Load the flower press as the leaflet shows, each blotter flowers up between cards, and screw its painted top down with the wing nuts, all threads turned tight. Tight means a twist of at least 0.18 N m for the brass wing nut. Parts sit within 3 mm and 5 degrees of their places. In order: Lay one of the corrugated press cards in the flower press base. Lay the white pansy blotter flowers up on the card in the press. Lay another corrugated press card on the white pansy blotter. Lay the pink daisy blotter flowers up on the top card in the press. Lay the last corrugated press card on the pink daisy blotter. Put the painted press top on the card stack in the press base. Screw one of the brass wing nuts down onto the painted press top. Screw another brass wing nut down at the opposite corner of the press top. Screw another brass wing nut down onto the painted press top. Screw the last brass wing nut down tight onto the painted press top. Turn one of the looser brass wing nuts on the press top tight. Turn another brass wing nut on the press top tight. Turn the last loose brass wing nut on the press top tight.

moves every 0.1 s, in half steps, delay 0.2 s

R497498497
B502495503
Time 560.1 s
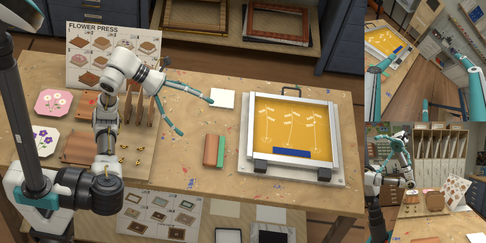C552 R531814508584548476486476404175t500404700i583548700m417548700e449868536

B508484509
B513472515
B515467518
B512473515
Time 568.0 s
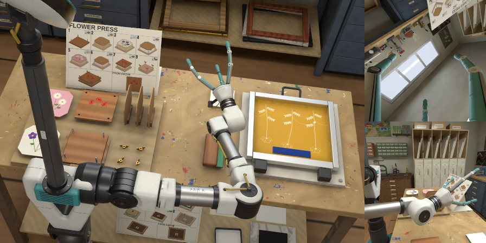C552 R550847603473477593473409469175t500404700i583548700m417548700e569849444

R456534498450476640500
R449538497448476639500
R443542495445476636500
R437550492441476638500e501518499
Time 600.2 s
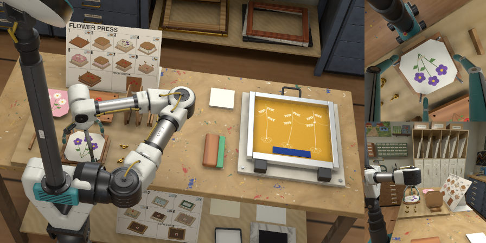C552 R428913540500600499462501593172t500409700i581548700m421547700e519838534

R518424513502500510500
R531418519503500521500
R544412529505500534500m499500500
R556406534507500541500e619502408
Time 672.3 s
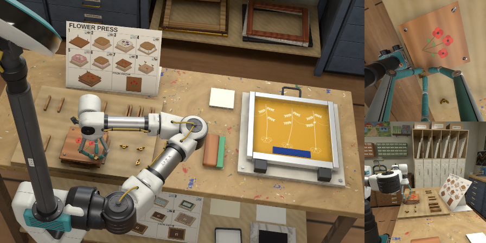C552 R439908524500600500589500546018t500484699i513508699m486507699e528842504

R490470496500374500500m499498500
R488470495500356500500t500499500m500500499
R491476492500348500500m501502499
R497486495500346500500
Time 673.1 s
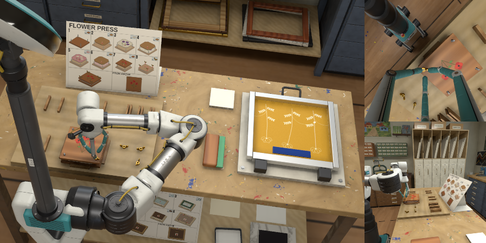C552 R438903524499600500477500597018t500484699i513508699m487508699e527842505

R495512503500354500500
R494522500500400500500
R496530499501460499500
R501526499501534499500
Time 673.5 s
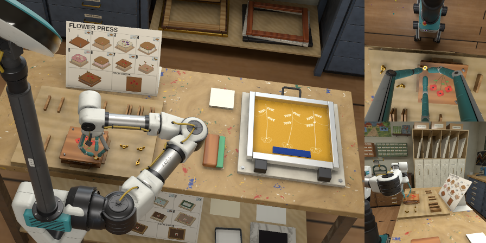C552 R439904524499600499412499547018t500484699i513508699m487508699e528845504

R504514498501590499500e509502492
R505504497500624500500e515494489
R507500495500638500500
R507498493500642500500
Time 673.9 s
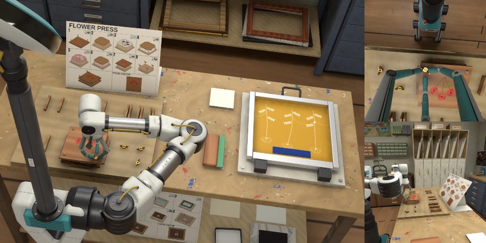C552 R439908524500600500422500563019t500484699i514508700m487508699e528848504

R505498491500644500500i498500500
R501498490500644500500
R501498490500644500500
R499498489500644500500i497501499e505490494
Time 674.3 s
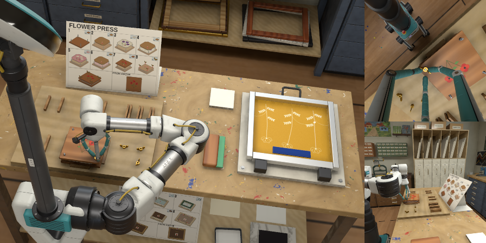C552 R441908524499600500491500600019t500484699i515508700m487508699e529846503

R498498490500644500500e508488494
R495498490500644500500
R495498490500636500500
R495498493500598500500
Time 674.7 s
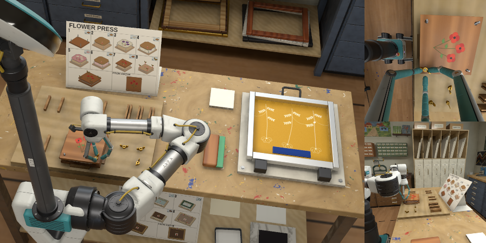C552 R441908522500600500574500567019t500484699i514508699m487508699e530845503

R496498496500554500500
hold
hold
Ri498500500
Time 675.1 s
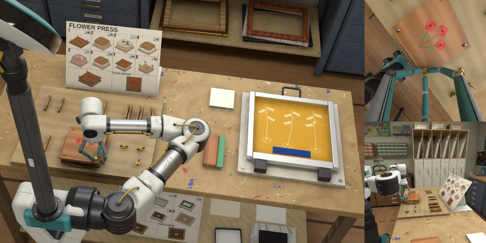C552 R441908521500600500595500531019t500484699i514508699m487508699e530844503

hold
R499488499t500501500
R499472499
R501460501
R506456505
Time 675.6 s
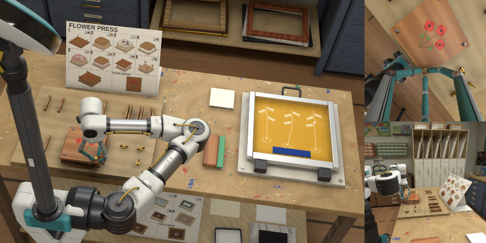C552 R441908521500600500595500530019t500484700i514508700m487508699e530844503

R513466512500488500500i501500500
R518478516500466500500
R519490517500434500500
R518496516500400500500
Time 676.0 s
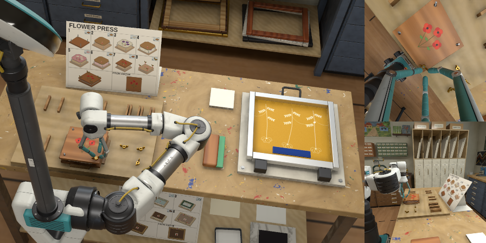C552 R442902522499600500595500531018t500485699i512508699m487508699e530840502

R517498517501376499500
R518496519501364499500
R521498521501360499500e518512486
R524498524500358500500
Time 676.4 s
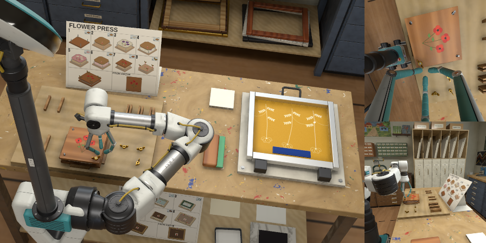C552 R445901525499600500570501572018t500485699i513508700m487508699e533842501

R527500527500358500500
R529498528500358500500
R530498529501358499500
R531500528501358499500
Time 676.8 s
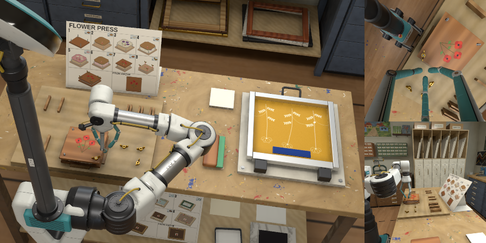C552 R449901529499600500497500600018t500485699i513508700m487508699e534844499

R530504527501356499500t500494500i505502500m495503500e516512485
R527508527500356500500t500493500i506503500m494503500
R527512527500358500500
R526516525500358500500m498501500
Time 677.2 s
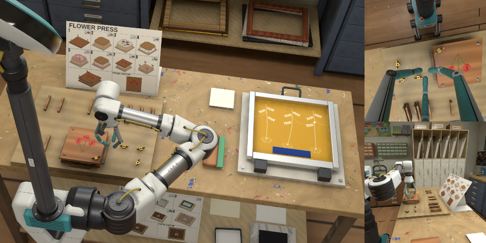C552 R455901535499600500419500559025t500481700i516509700m484509699e537847497

R527518524501370499500
R525516523501390499500
R525524523501424499500
R524538524501456499500
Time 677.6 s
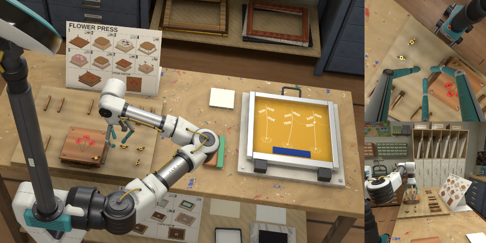C552 R460904539499600499400499493032t500478700i519511700m481511699e538849495

R521540521
R513528512
hold
R500502500
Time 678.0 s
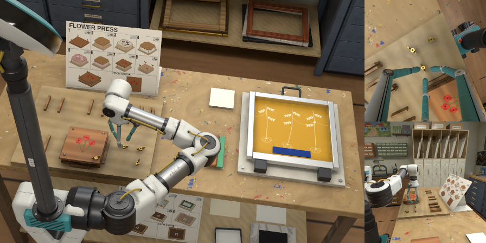C552 R464909543500600499408500460032t500478700i519511700m481511699e539853494

hold
hold
hold
R497500497501500501500
R497518497e507506493
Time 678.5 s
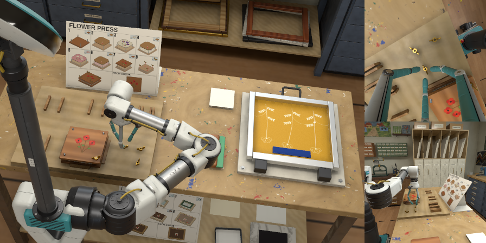C552 R465911544500600500409500459032t500478700i519511700m481511699e539854493

R497538497e505514491
R497548497
R496544499t500503500i497498500m502499500
R497528497500500500500t500505500i495497500m504498500
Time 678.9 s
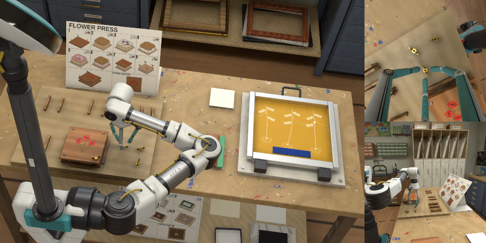C552 R465916544500600500409500459032t500478700i519511700m481511699e540855493

Rt500505500m504498500
Rt500505500i495497500m504498500
Rt500505500i496497500m504498500
R497500500t500505500i496497500m504498500
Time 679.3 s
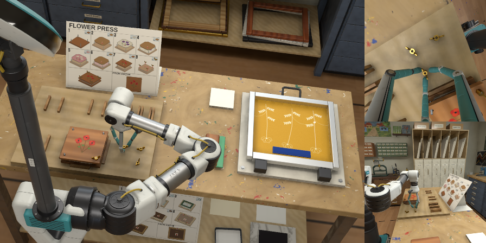C552 R465919544500600500409500459022t500483699i515509700m485509699e540857492

Rt500505500i496498500m504498500
Rt500505500i495498500m504497500
Rt500499500i499500500m504497500
Rt500502499i498499499m502499499
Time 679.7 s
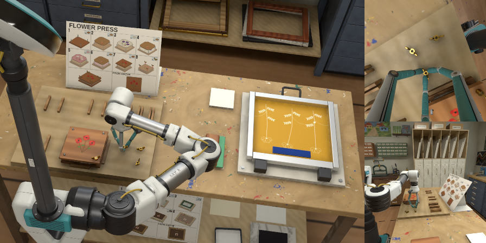C552 R465919544500600500409500459012t500489700i512507700m489507700e540857492

Rt500506498i492496497m506497497
Rt500509497i489494496m508496496
hold
Rm509495497
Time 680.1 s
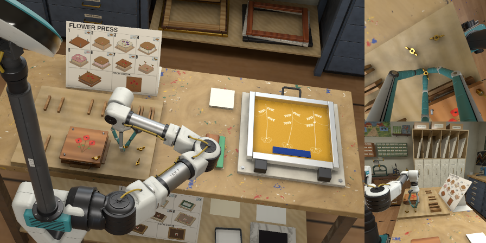C552 R465920544500600500409500459010t500491699i511506699m490506699e540857492

Ri491495497
hold
hold
R499476499
R497452497
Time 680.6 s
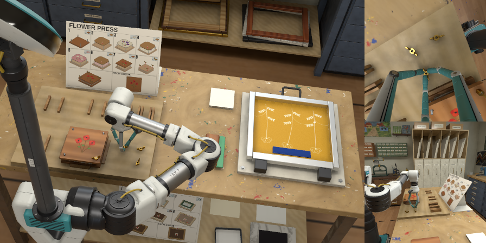C552 R465920544500600500409500459009t500491699i511506699m490506699e540857492

R493420499
R484404499500496500500
R461410508500478500500e475448531
R436430515499454499500e461438543
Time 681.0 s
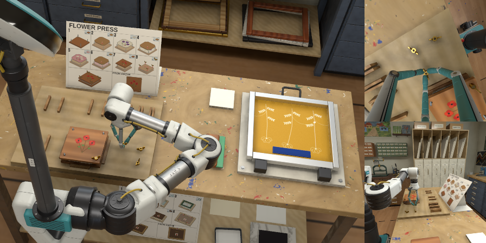C552 R464912544500600500409500459009t500491699i511506699m490506699e540855493

R413456519499420499500e444450554
R401472521500392500500e432470558
R394486523500374500500e424492558
R392492525501366501500e417500557
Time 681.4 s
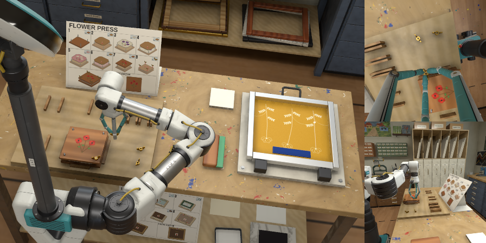C552 R454901547500600500425500434009t500491699i511506699m490506699e533845500

R392496525503364500500
R392496525501364501500
R395496522501364501500e416494543
R398496521501362501500e419472537
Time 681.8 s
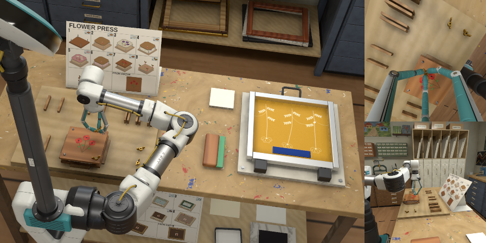C552 R437900551500600500490500400009t500491699i511506699m490506699e519844510

R405496520501362501500e424470531
R415496518501366501500e428482527
R427496516501384501500e439496521
R443498513501410501500e448502516
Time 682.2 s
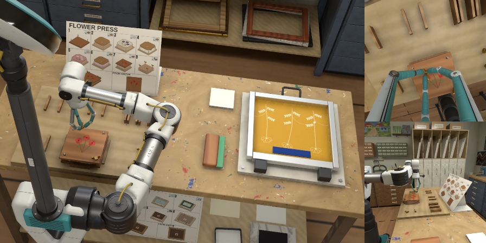C552 R421899555500600499563499423009t500491699i511506699m490506699e505841517

R462498506503444500500t500506499i490495497m510496497
hold
R493498499501490501500
R499498499
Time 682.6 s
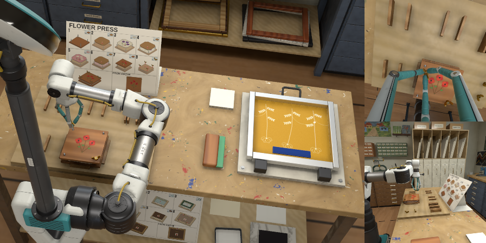C552 R412899557500600500592500461009t500491699i511506699m490506699e495840520

hold
hold
R497506503
R496514507500500497500
R498522509
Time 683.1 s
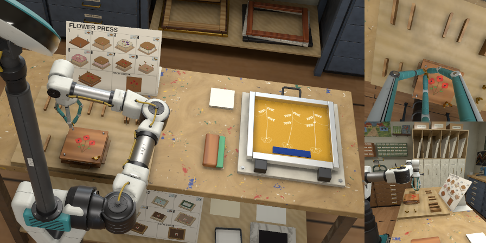C552 R411899557499600500593501464009t500491700i511506700m490506699e495840520

R496526507
R497526503
R497524500
R497520497
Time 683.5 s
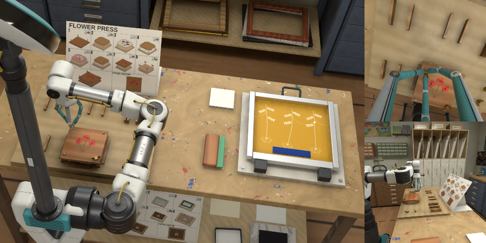C552 R411903559501600500593499464009t500491700i511506700m490506699e494842520

R497516497
R499514499
R499512499
R499510499
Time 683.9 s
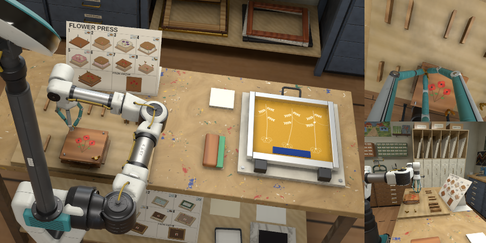C552 R411906559501600500593499464009t500491700i511506700m490506699e494844520

R499508499
hold
hold
hold
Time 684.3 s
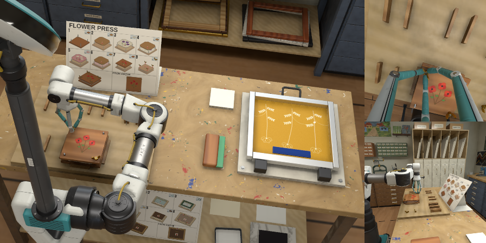C552 R411909559500600500593500464009t500491700i511506700m490506700e494845520

R499498499t500503499i495498498m505497498
R498496496t500501500i500500501m500500501
R501494490t500499500i501500500m499501500
R503494484500508500500t500498500i501501500m499501500
R502494483500546500500t500498499i501501499m498502499
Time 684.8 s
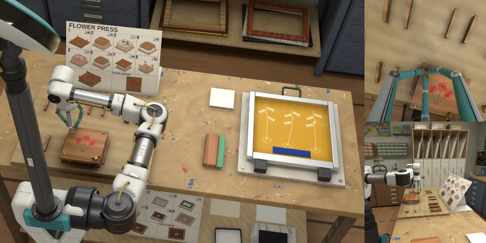C552 R411909559500600500593500464012t500490700i512507700m489506700e494845520

R497496489500590500500t500499499i501502499m497502500e503498500
R493498496500624500500t500498500i502502500e496496502
R489498501500640500500t500498500i501501500m499500500e493496502
R489498503500646500500i500499500e493498502
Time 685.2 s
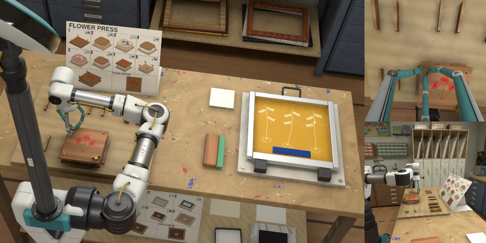C552 R412908557500600500578500438018t500486700i514508699m487508700e495845520

R490498505500646500500i499499500
R493498507500646500500
R495498509500646500500
R496498507500646500500i498499500e497500500
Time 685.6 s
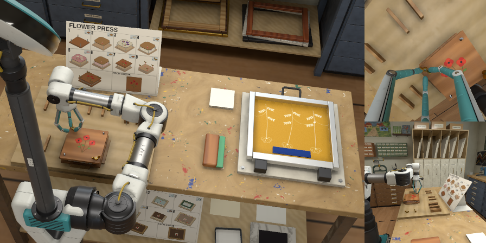C552 R410908557500600500508500400020t500485700i515508700m486508700e494845520

R499498507500646500500t500501500e497496500
R502498507500648500500i498499499
R503498505500648500500
R504498504500646500500
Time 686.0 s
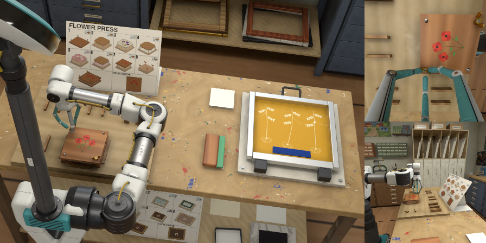C552 R410908559499600500424499435019t500485700i514508700m486508700e493844521

R504498504500646500500e503500500
R506498502499646499500
R506498500500646500500
R507498498500646500500
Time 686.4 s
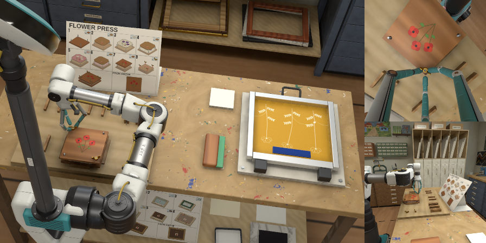C552 R411908560499600500400499502018t500486700i514508699m486508700e494845520

R507498495500646500500e510498498
R505496494500648500500e511496497
R507496493500648500500e507496498
R504498490500648500500e507500498
